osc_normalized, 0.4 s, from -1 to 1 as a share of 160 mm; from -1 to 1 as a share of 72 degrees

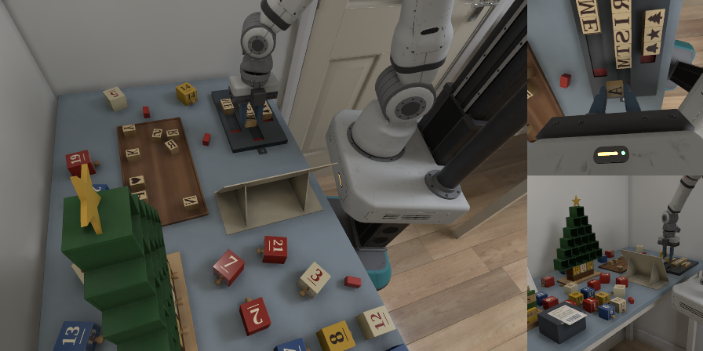R 415 -25 72, 0 0 -100, -96 -30 0, 29. Base. Camera 462 564 601, -11 -60 -79, -99 4 11

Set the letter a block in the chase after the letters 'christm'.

[-0.070, -0.082, -0.039, 0.000, 0.000, 0.000, 1.00, 0.000, 0.000, 0.000]
